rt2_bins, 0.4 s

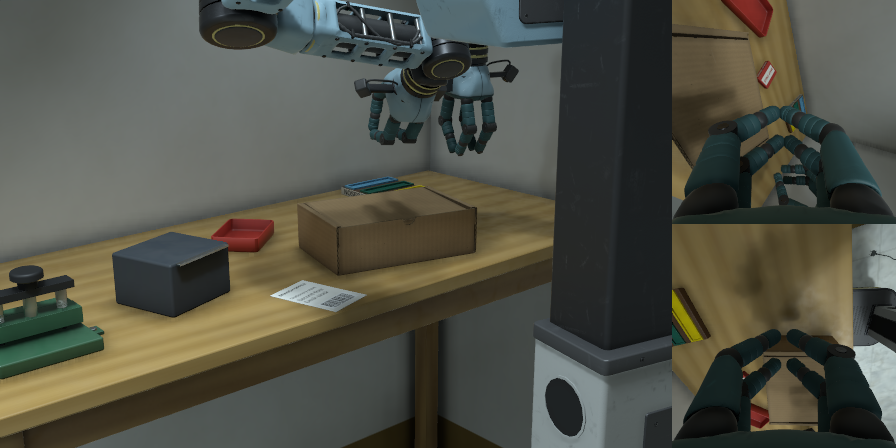R 537 -206 951, 3 0 -100, -100 4 -3, 5, tips 19 -10 131, 19 11 131, -19 10 131, -19 -11 131. L 509 -38 1001, 79 -2 -62, 61 -14 78, 0, tips 19 2 129, 19 -11 129, -19 -6 129, -19 7 129. Base. Camera -769 663 1274, 87 -42 -28, -44 -90 -2

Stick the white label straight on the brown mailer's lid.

0 128 129 128 128 128 128 244 128 128 128 128 128 128 128 128 128 128 128 128 128 129 128 128 128 128 254 128 129 129 128 130 130 128 127 130 128 129 129 116 117 144
